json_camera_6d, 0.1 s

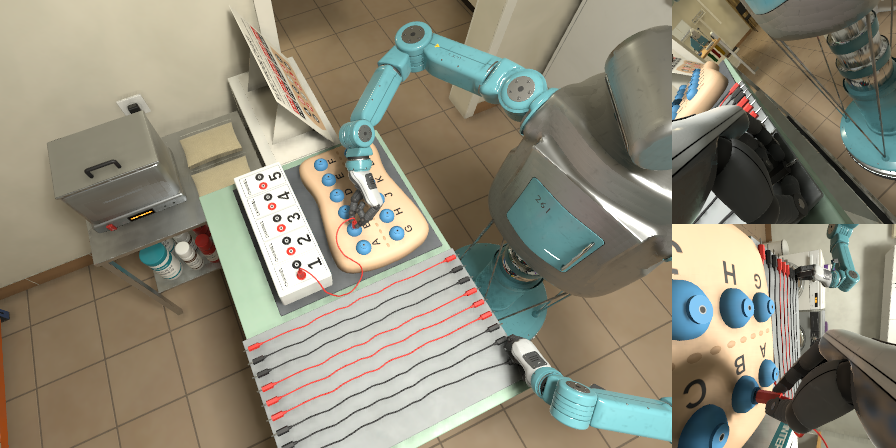R 51 -6 1055, -41 77 49, 69 62 -38, 0, tips 15 37 123, 16 57 126, 7 45 63. L 435 332 982, 3 45 89, 30 85 -44, 11, tips 17 -29 107, 17 -66 108, 7 -44 74. Base. Camera 1896, -3 -45 -89
{"right": {"position": [0.051, -0.006, 1.055], "rotation": [0.596, -0.180, 0.783, 0.688, 0.617, -0.382], "gripper": 0.000, "thumb": [0.015, 0.037, 0.123], "index": [0.016, 0.057, 0.126], "middle": [0.007, 0.045, 0.063]}, "left": {"position": [0.435, 0.332, 0.982], "rotation": [0.954, -0.280, 0.106, 0.297, 0.847, -0.441], "gripper": 0.011, "thumb": [0.017, -0.029, 0.107], "index": [0.017, -0.066, 0.108], "middle": [0.007, -0.044, 0.074]}, "base": [0.000, 0.000, 0.000]}

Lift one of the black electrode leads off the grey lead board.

{"right": {"position": [0.049, -0.003, 1.065], "rotation": [0.598, -0.184, 0.780, 0.688, 0.618, -0.381], "gripper": 0.000, "thumb": [0.020, 0.064, 0.111], "index": [0.023, 0.026, 0.110], "middle": [0.007, 0.044, 0.063]}, "left": {"position": [0.434, 0.333, 0.984], "rotation": [0.954, -0.280, 0.104, 0.296, 0.846, -0.443], "gripper": 0.012, "thumb": [0.017, -0.029, 0.107], "index": [0.016, -0.069, 0.109], "middle": [0.006, -0.044, 0.074]}, "base": [0.000, 0.000, 0.000]}
